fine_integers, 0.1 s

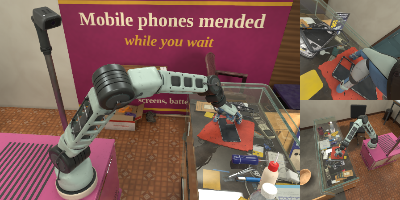R 943 96 14, 1 5 -100, 100 0 1, 81, tips 12 -9 104, 20 87 105, 5 92 105, -9 34 52, -18 33 48. Camera 683 -787 663, -8 84 -53, 100 9 -1
94288,9606,1394,-22051,-22009,-676,8060,1237,-918,10361,2001,8742,10488,530,9150,10496,-857,3411,5203,-1791,3334,4789

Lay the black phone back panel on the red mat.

94292,9600,1342,-22026,-21994,-644,8060,1250,-848,10339,1986,8702,10536,530,9118,10470,-843,3399,5495,-1770,3305,5012
